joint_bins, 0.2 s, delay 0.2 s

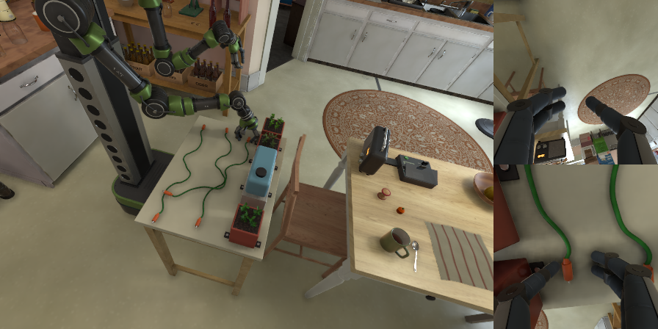R joints -27 23 73 -18 -61 -148, 615 27 17, -2 4 -100, -100 1 2, 46, tips 0 -32 145, 12 31 147, -12 30 147. L joints 15 -3 134 -40 -87 -122, 461 410 203, 35 18 -92, 12 96 23, 29, tips 0 23 145, 12 -23 146, -12 -23 146. Torso joints 654. Base. Camera 742 -834 877, -7 63 -77, 96 25 12

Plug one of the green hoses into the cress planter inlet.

128 128 128 128 128 128 35 128 138 125 128 120 126 128 121 126 128 128 128 128 128 128 58 128 128 128 128 128 128 128 128 128 128 128 128 128
